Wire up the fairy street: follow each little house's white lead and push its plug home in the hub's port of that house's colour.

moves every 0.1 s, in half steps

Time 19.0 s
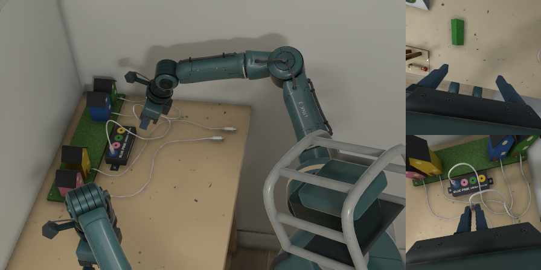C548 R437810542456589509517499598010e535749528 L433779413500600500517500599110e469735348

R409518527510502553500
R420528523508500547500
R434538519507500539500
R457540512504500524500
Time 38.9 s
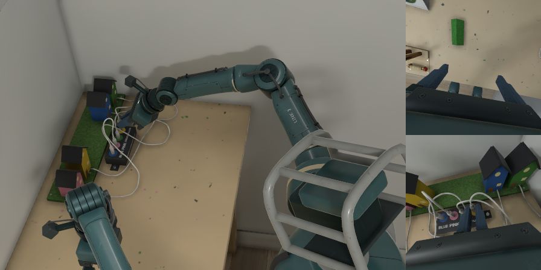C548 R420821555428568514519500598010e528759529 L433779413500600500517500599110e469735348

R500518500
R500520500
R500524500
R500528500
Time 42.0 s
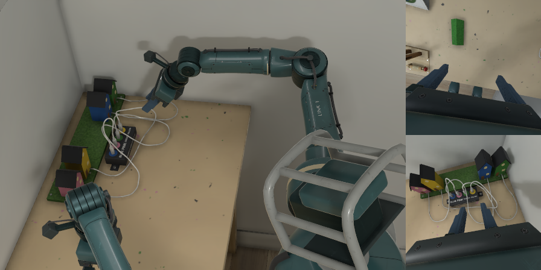C548 R443797550440580512519500598037e549754532 L433779413500600500517500599110e469735348

R531460495497500490500
R512482497
R504494500
hold
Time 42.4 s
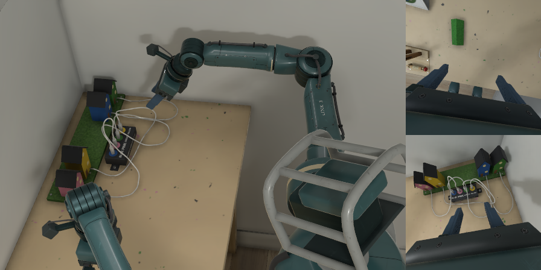C548 R446794550443581511519500598049e551753531 L433779413500600500517500599110e469735348

hold
hold
hold
hold
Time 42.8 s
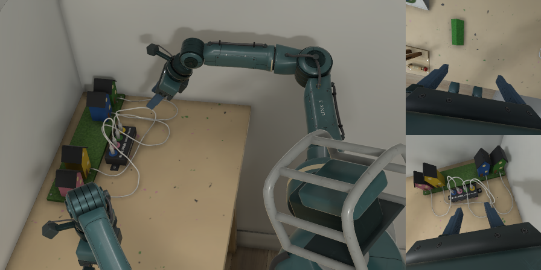C548 R446794550443581511519500598049e551753531 L433779413500600500517500599110e469735348

hold
hold
hold
hold
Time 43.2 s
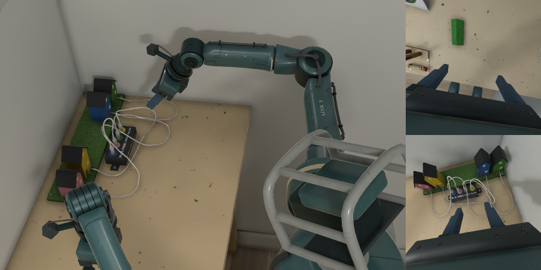C548 R446794550443581511519500598049e551753531 L433779413500600500517500599110e469735348

done
